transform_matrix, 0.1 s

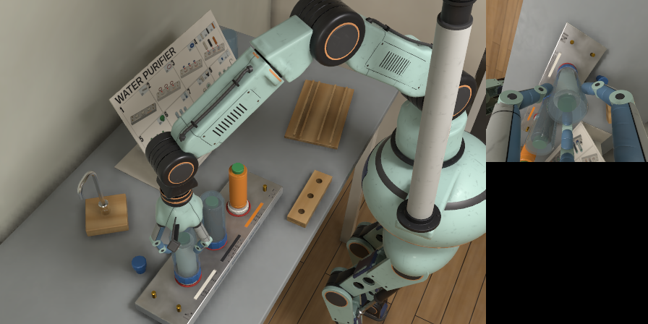R 315 499 170, 0 0 -100, 100 -3 0, 51, tips 0 -33 146, 30 16 146, -28 17 146. Base. Camera -135 1033 1189, 33 -57 -75, -87 -50 0
matrix: 0.034 0.999 -0.004 0.315 0.999 -0.034 -0.002 0.499 -0.002 -0.004 -1.000 0.170; gripper: 0.051; thumb: 0.000 -0.033 0.146; index: 0.030 0.016 0.146; middle: -0.028 0.017 0.146
base: 0.000 0.000 0.000

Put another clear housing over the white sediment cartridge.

matrix: 0.461 0.888 -0.002 0.317 0.888 -0.461 -0.009 0.498 -0.008 0.002 -1.000 0.167; gripper: 0.036; thumb: 0.000 -0.019 0.142; index: 0.010 0.007 0.138; middle: -0.010 0.006 0.139
